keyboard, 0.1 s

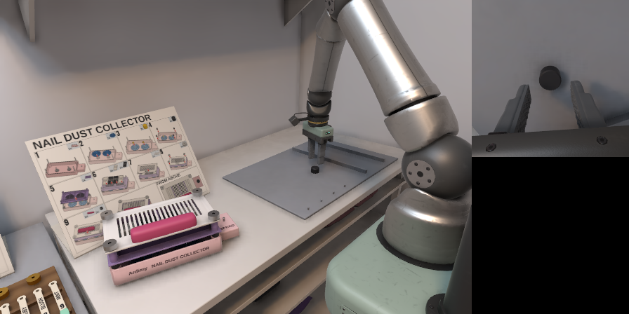R 254 431 979, 0 100 0, -35 0 94, 43. Base. Camera 492, -2 39 92, 100 5 0

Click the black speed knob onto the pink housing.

> a1 f7 s1
